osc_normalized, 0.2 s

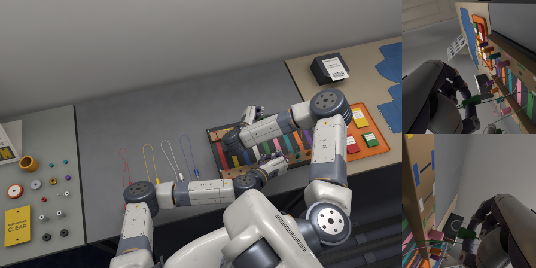R 518 -354 904, -6 -91 -40, 100 -6 0, 4, tips 17 33 106, 19 60 108, 7 44 67, -10 42 60, -22 41 54. L 359 -300 940, 81 -38 -45, 40 91 -4, 2, tips 18 -34 106, 19 -57 107, 7 -45 63, -10 -43 56, -22 -41 51. Base. Camera 44 86 1936, 43 -16 -89, -34 -94 0

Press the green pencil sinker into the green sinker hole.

[-0.003, -0.025, -0.096, -0.017, -0.013, -0.006, 0.97, 0.000, 0.000, 0.000, 0.000, 0.000, 0.000, 0.000, 0.000, 0.000, 0.000, 0.000, 0.000, 0.000, 0.000, 0.000, 0.013, -0.130, -0.052, -0.021, -0.104, -0.018, 1.00, 0.000, 0.000, 0.000, 0.000, 0.000, 0.000, 0.000, 0.000, 0.000, 0.000, 0.000, 0.000, 0.000, 0.000, 0.000, 0.000, 0.000, 0.000]
